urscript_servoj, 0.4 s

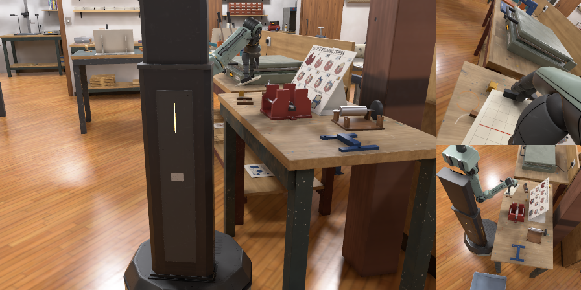R joints 54 -1 129 30 -101 -36, 397 -240 1017, 2 5 -100, 100 -8 2, 115, tips 14 -18 145, 29 139 143, 7 131 150, -13 49 80. Torso joints 759. Base. Camera -1507 -285 1300, 94 9 -32, 10 -100 0
servoj([0.9476, -0.0254, 2.2513, 0.5292, -1.7611, -0.6237])
rq_move(0)
set_thumb([0.014, -0.018, 0.145])
set_index([0.029, 0.139, 0.143])
set_middle([0.007, 0.131, 0.150])
set_ring([-0.013, 0.049, 0.080])
set_torso([0.759])
set_base([0.000, 0.000, 0.0000])

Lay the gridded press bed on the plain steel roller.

servoj([1.1700, 0.0157, 2.3556, 0.5956, -1.8838, -0.4325])
set_thumb([0.017, -0.035, 0.137])
set_index([0.029, 0.141, 0.142])
set_middle([0.006, 0.149, 0.144])
set_base([0.000, 0.000, -0.0002])
